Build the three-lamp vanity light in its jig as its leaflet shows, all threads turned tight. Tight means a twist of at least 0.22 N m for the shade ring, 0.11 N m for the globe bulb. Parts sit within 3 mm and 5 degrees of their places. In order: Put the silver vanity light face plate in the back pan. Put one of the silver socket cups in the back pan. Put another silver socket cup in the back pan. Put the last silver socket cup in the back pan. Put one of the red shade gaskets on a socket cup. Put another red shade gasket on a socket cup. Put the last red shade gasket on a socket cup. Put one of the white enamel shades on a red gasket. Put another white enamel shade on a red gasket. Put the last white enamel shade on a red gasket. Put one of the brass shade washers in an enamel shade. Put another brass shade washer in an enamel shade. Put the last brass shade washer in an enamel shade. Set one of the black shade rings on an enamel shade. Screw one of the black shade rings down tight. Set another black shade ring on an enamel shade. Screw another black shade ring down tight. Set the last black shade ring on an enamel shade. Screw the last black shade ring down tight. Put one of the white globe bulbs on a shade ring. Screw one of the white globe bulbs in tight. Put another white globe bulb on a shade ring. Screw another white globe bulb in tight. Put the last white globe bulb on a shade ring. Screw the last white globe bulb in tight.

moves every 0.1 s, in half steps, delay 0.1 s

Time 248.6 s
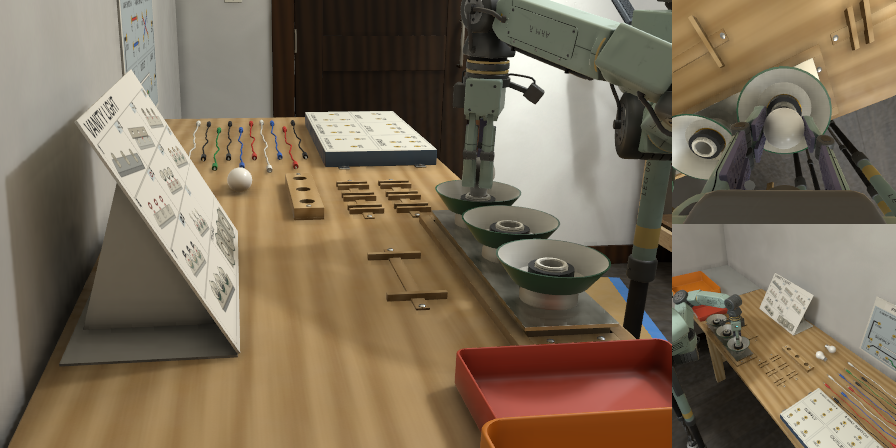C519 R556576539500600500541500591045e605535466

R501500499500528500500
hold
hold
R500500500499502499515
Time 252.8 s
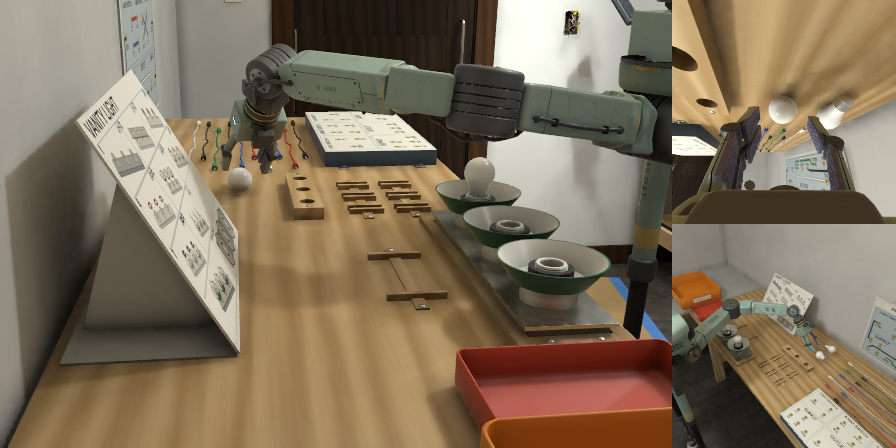C519 R459586597473575561407497463061e550543508

R496514513503488491500
R492528528505478483500
R491534533505480483500
R489530526503486489500
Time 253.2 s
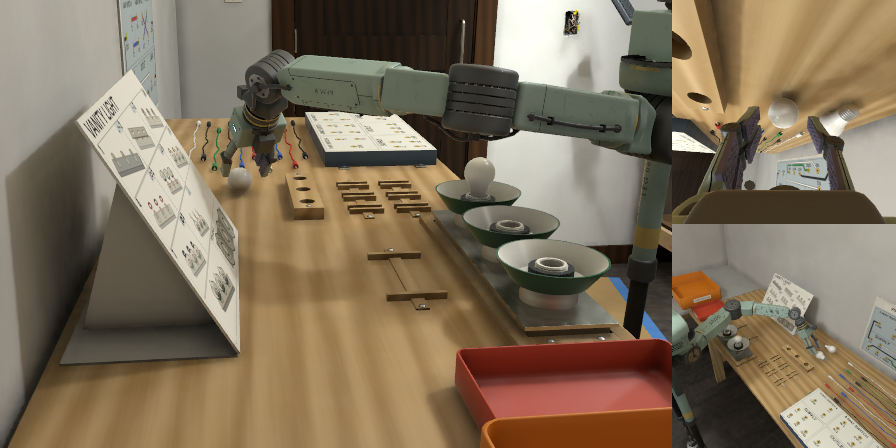C519 R458589601473575560411505454061e548543510

R491528521
R491524521
R492520514500500500500
R496512510
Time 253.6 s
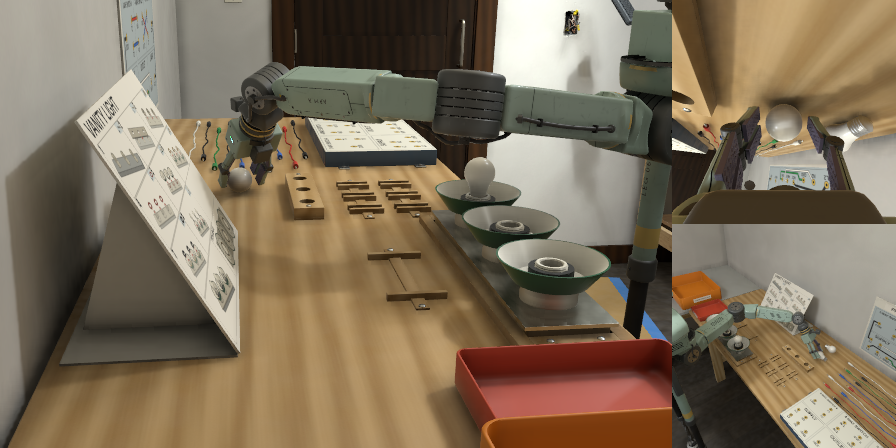C519 R456595605473576559414509450061e546546515

hold
hold
R500500500500500500482
hold
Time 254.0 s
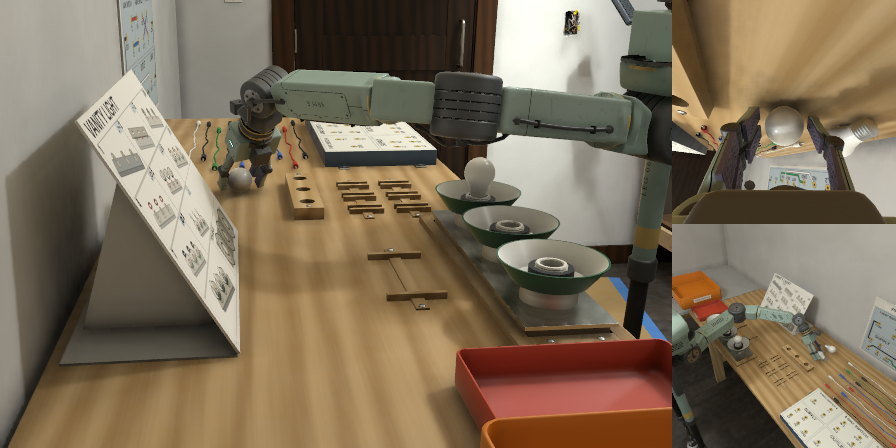C519 R455596606474576560414509450060e545547517

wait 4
R500500500500500500497
R500500500500500500497
R500500500500500500497
R500500500500500500497
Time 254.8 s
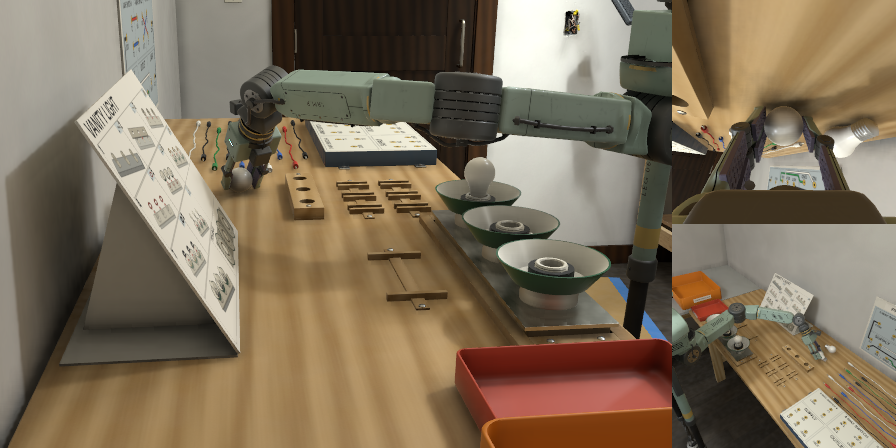C519 R455596606474576560414509450045e545547517

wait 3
R508474491499494499500e507470493
R522448477494486497500e521438478
R547440448484466490500e544394465
R572458422477446484500e560384457
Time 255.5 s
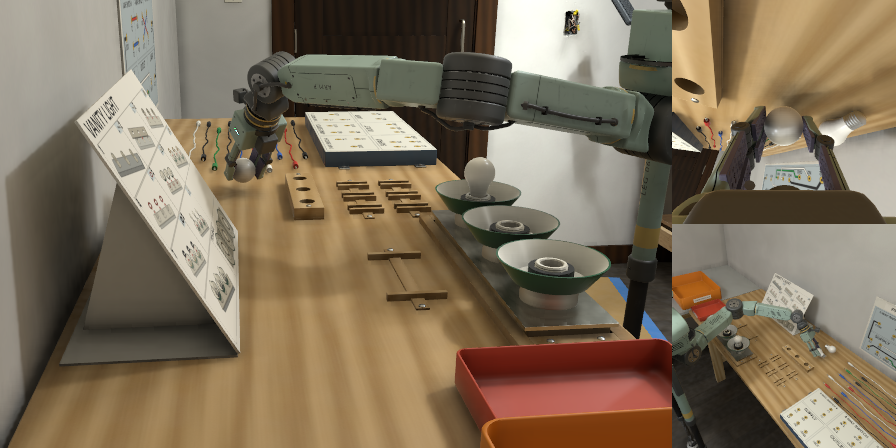C519 R458589603470578555418509443045e547540514

R583466407474436481500e564406456
R585468407474436478500e553444459
R587468406477436475500e540474461
R585466407480436472500e527500463
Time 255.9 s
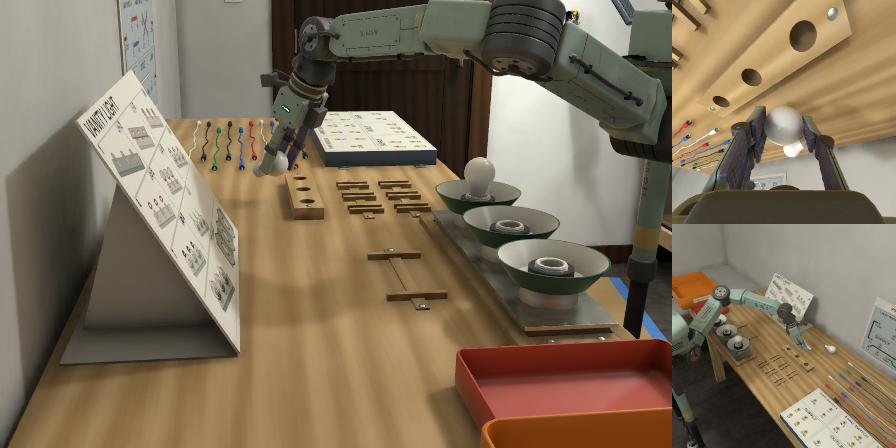C519 R476582584464590524453505412045e560521505

R588466404484434468500e517520461
R588466404485434466500e512534462
R588466404489434465500e518524464
R588468407495436465500e532498467
